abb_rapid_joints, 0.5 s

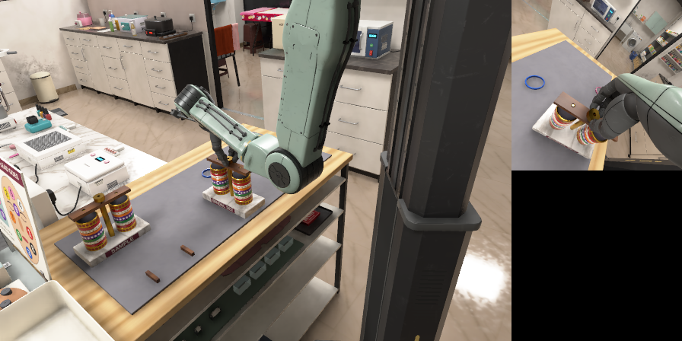R joints 38 4 105 -38 -104 77, 343 -355 175, 0 0 -100, -58 -82 0, 15, tips 15 38 148, 31 75 150, 7 69 148, -13 52 67. Torso joints 838. Base. Camera 121 630 723, 12 -85 -51, -99 -10 -7
MoveAbsJ [37.6,4.2,104.8,-38.1,-103.9,76.6], vmax, fine, tool0;
g_MoveTo 14.9;
Set_thumb [15.2,38.2,147.7];
Set_index [31.0,75.1,149.7];
Set_middle [7.0,69.2,147.5];
Set_ring [-13.4,52.2,67.4];
Set_torso [838.2];
Set_base [0.0,0.0,0.0];

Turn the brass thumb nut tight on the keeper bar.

MoveAbsJ [41.2,-1.5,111.5,-30.7,-89.1,53.8], vmax, fine, tool0;
g_MoveTo 18.2;
Set_thumb [15.2,36.9,147.8];
Set_index [31.4,77.2,150.2];
Set_middle [6.6,71.5,147.8];
Set_ring [-13.3,52.3,67.4];
